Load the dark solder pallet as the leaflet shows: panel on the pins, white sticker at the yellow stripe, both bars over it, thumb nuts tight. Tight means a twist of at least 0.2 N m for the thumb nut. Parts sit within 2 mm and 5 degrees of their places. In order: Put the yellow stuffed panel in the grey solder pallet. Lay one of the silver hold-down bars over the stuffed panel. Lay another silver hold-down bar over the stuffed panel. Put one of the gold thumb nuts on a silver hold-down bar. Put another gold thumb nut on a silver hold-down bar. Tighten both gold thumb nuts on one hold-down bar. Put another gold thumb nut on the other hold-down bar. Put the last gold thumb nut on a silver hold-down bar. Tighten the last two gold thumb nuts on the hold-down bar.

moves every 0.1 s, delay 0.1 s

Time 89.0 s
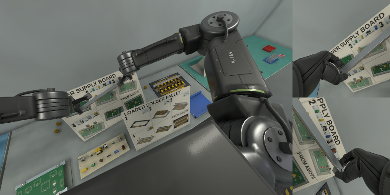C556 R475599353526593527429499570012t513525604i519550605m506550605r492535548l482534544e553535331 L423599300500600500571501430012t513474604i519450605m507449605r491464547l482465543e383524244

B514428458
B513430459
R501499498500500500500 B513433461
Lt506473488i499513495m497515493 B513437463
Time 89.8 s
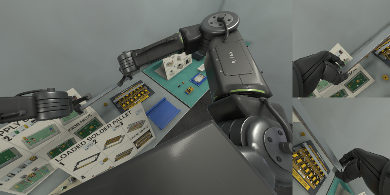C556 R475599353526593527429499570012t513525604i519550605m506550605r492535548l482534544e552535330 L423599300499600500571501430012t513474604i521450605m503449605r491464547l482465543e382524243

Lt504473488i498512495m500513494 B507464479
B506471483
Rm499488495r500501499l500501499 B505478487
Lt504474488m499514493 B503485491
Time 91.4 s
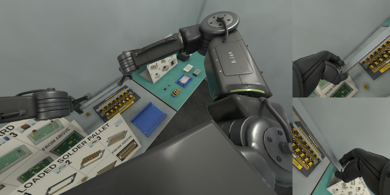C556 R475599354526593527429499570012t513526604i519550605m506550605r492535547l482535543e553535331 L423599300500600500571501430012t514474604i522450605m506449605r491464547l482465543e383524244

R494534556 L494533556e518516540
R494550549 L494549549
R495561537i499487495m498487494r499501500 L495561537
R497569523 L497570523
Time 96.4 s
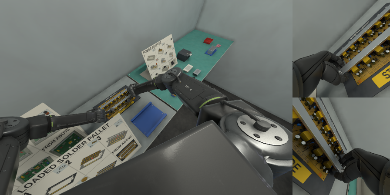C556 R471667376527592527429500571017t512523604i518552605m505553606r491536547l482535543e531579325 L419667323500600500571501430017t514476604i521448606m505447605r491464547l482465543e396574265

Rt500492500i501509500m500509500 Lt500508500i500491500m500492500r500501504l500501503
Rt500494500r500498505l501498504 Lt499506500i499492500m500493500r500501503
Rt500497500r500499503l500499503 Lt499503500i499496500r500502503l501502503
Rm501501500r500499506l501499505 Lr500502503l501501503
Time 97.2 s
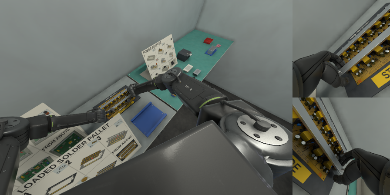C556 R471667376527592527429500571034t512516604i519562605m505562606r491534555l482533549e532579325 L419667323500600500571501430033t513484604i520438606m505438605r492467554l482467549e396574265

Lr500500501
hold
Lr500499501
hold
R501496499 L500496499
R501480499500500501500 L500482499500501500500e495486501
R500461499499500502500e513473512 L500464499501503500500e488475498
R498442497499500504500e520461516 L500446498501508501500e481462493
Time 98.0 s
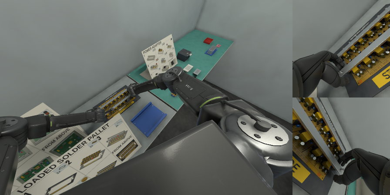C556 R471665376526593527429499571034t512516604i519562605m506562606r491534556l482533550e532579325 L419665323500600500571501429033t513484604i520438606m505438605r492466555l482467550e396573264

R495432493497500506500e523456516 L498434498502513502500e477455487
R486430486497500508500e520458512 L493429496503517503500
R476432478496500509500t500497501i500503500m500503500e510463509 L488427495503519503500t500503500i500497500m500497500e469458466
R468435472496500509500t500496501i500504500m500504500e501467506 L483427494504520503500t500504500i500495500m500495500
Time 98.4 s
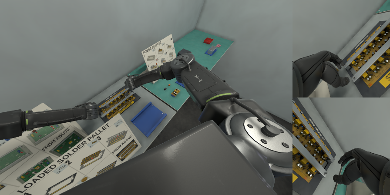C556 R469648374521594526429497571034t512516604i519562605m506562606r491534556l482533550e539566330 L418648323498600503563503422033t513484604i520438606m505438605r492466555l482467550e389560261

R463437469496500509500t500497500e495470504 L480427493504520502500m500496500
R462438467496500509500e493472502 L478427493504520502500
R462439467496500509500e489474501 L478427493504520502500e479462449
R462439467496500509500e487475500 L479427494504520502500e481472445
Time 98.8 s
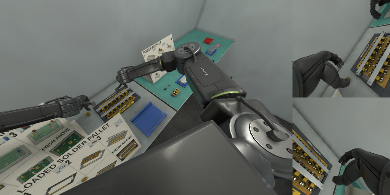C556 R459628366512597522430492571041t512513605i519566605m506566606r491534556l482533550e539556332 L413626321496600507545508411041t512487604i520433606m505433605r492466555l482467550e380547248

R462440467496500509500 L479427494505520501500
R462439467496500510500 L479427494505520501500
R462439467496499510500e481476496 L479428494505520501500
R463439467496499510500e479473495 L481435494504518501500
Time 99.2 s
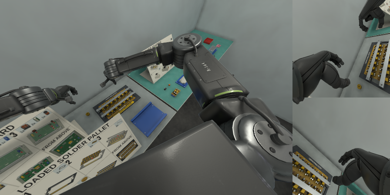C556 R445608355501598518431488571041t512512604i519566605m506566606r491534556l482533550e535549332 L405601320497599513523514404042t512488604i520433606m505433605r492466555l482467550e375539231

R464440469496499509500e478474494 L484443495504516501500
R467445471497500508500 L490461497
R472453475497500507500 L495478498502506500500
R481469483498500505500
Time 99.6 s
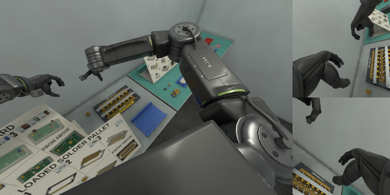C556 R433590346492599514432484572041t512512604i519566605m506566606r491534556l482533550e529541331 L400585319499598517507517402042t512488604i520433606m505433605r492466555l482467550e374534219

hold
R497493496
R501497498500500501500 L502499500
hold
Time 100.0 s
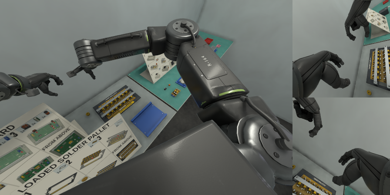C556 R429584342489599513432483572041t512512604i519566605m506566606r491534556l482533550e526538329 L400584319499598518506518402042t512488604i520433606m505433605r492466555l482467550e374534218

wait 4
R502500500
hold
L502500499
hold
R502499499
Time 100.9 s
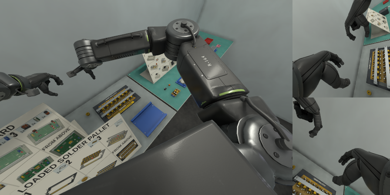C556 R429584342488598513433483572041t512512604i519566605m506566606r491534556l482533550e526538329 L400584319499598518506518402042t512488604i520433606m505433605r492466555l482467550e374534218

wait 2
B500501501
B499505502
B499512505
B498518508
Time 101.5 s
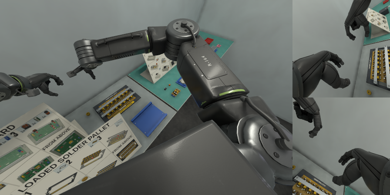C556 R429584342488598513433483572041t512512604i519566605m506566606r491534556l482533550e525538329 L400584319499598518506518402042t513488604i520433606m505433605r492466555l482467550e373534218

B497524511
L498500498 B496530514
B495536517
B494541519
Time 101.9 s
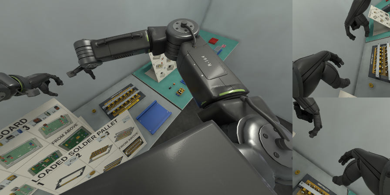C556 R429584342488598513433483572041t512512604i519566605m506566606r491534556l482533550e526538329 L399584318499598518506518402042t512488604i520433606m505433605r492466555l482467550e373534218

B494546521
B493551523
B492555526
B492558527
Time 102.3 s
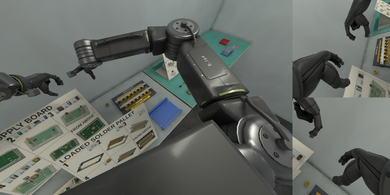C556 R429584342488598513433483572041t512512604i519566605m506566606r491534556l482533550e522538328 L400584319499598518506518402042t512488604i520433606m505433605r492466555l482467550e371534215

B492561529
B491564530
L501499499 B490566531
B490567531
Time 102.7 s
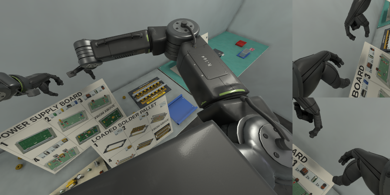C556 R429584342488598513433483572041t512512604i519566605m506566606r491534556l482533550e526538329 L400584319499598518506518402042t512488604i520433606m505433605r492466555l482467550e374534218

B490568531
B490569531
B490568531
B491567531
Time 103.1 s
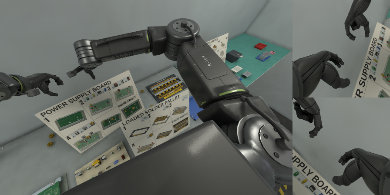C556 R429584342488598513433483572041t512512604i519566605m506566606r491534556l482533550e522538328 L400584319499598518506518402042t512488604i520433606m505433605r492466555l482467550e371534215

B491565530
B491563529
B491560528
B492557527
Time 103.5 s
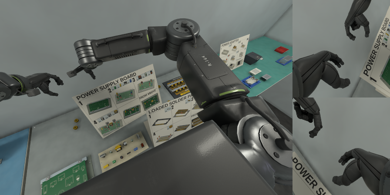C556 R429584342488598513433483572041t512512604i519566605m506566606r491534556l482533550e527538329 L400584319499598518506518402042t512488604i520433606m505433605r492466555l482467550e374534218

B493553525
B493548523
B494544520
B495539518
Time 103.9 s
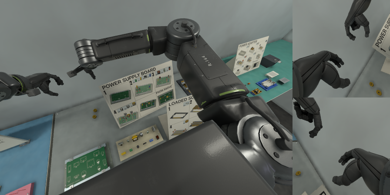C556 R430584343488598513433483572041t512512604i519566605m506566606r491534556l482533550e524538329 L400584319499598518506518402042t512488604i520433606m505433605r492466555l482467550e372534217

B496533515
B496527513
B497522510
B498515507
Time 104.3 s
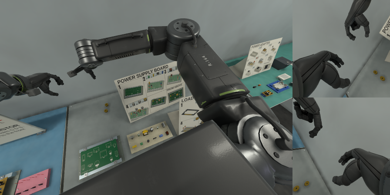C556 R430584343488598513433483572041t512512604i519566605m506566606r491534556l482533550e527538330 L400584319499598518506518402042t512488604i520433606m505433605r492466555l482467550e375534219

B499509504
hold
hold
hold
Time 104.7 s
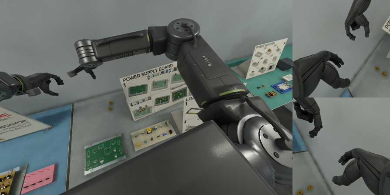C556 R430584343488598513433483572041t512512604i519566605m506566606r491534556l482533550e527538330 L400584319499598518506518402042t512488604i520433606m505433605r492466555l482467550e374534219

hold
hold
R500518497505502504500 L496515505503500500500
R501537497509505508500 L492531513507500501500
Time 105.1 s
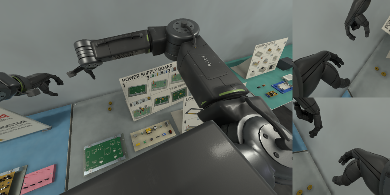C556 R429584342488598513433483572041t512512604i519566605m506566606r491534556l482533550e526538329 L400584319499598518506518402042t512488604i520433606m505433605r492466555l482467550e374534218

R502558496513507512500 L489548520510499501500
R502568495514509513500 L486558524512499501500
R500574493511509510500e487552495 L486564524513500501500
R499576492507510506500e481551490 L486567523514500501500
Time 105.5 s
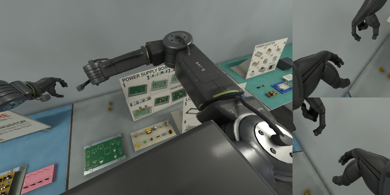C556 R429595343482596522438471573041t512512604i519566605m506566606r491534556l482533550e525549330 L397593323498597524507524403042t512488604i520433606m505433605r492466555l482467550e373540222

R498576493502510502500e478548486 L487570520515500501500
R499576494499510499500e478548483 L489571517515500501500
R499575496494510496500e478545480 L492569513514500501500
R499574497490509494500e476541478 L495564508513499501500
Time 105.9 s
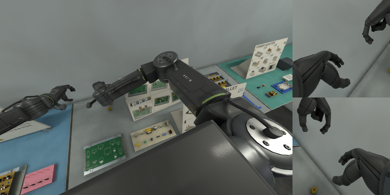C556 R428621341479593531449463577041t512512604i519566605m506566606r491534556l482533550e519564327 L392616332498592539506539408042t513488604i520433606m505433605r492466555l482467550e374556227

R499569497485509492500e477533478 L497548504
R498564497481508490500e477530477 L499530500506499501500
R498557498479508489500e479532474
R498550499479507490500e482533472
